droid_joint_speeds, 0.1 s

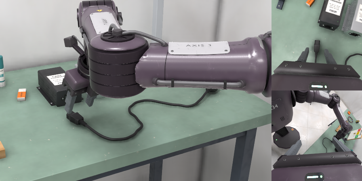R joints 168 21 -146 103 38 63 -80, 366 46 433, -20 63 -75, 60 68 42, 110. L joints 84 62 -86 84 -68 -16 -60, 611 397 59, 40 8 -91, 20 -98 0, 54. Torso joints 684. Camera -353 787 600, 78 -45 -43, -49 -87 3

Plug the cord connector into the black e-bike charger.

[0.00, 0.00, 0.00, 0.00, 0.00, 0.00, 0.00, 0.00, 0.01, 0.01, 0.01, 0.04, -0.02, -0.01, 0.03, 0.51, 0.000]
